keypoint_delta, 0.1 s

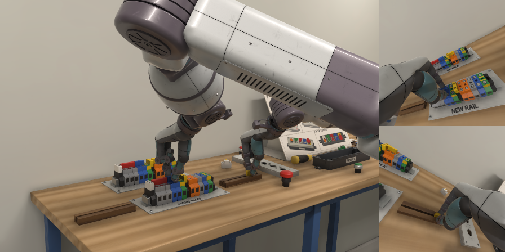R 208 412 1324, -3 100 7, -42 -8 90, 0, tips 23 44 153, 25 67 155, 9 56 79. L -44 372 1136, -5 100 6, 73 8 -68, 1, tips 21 -42 153, 24 -72 155, 9 -55 79. Camera 451, 0 20 98, 100 -2 0

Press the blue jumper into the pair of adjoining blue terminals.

R500500500t504517494i503482493m500500500 L500489500505501496495499505t501504500i499494499m500501509
